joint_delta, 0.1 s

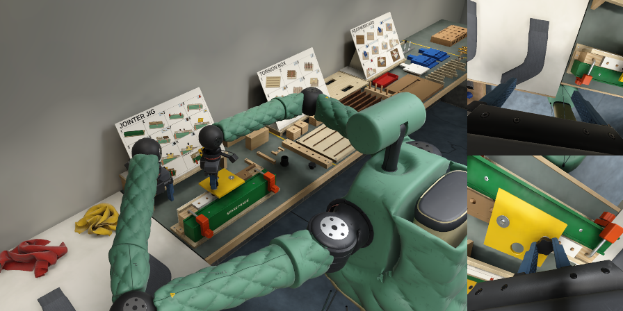R joints 89 16 -86 103 90 -94 -133, 671 140 148, 0 0 -100, -65 76 0, 28. L joints 103 77 -86 121 101 -103 45, 599 450 273, 0 0 -100, 0 -100 0, 110. Torso joints 632. Base. Camera -410 1044 1264, 60 -56 -58, -70 -72 -3

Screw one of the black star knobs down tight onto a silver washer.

R501500499498503501773486 L501500500499501499500500 T499 B500500500
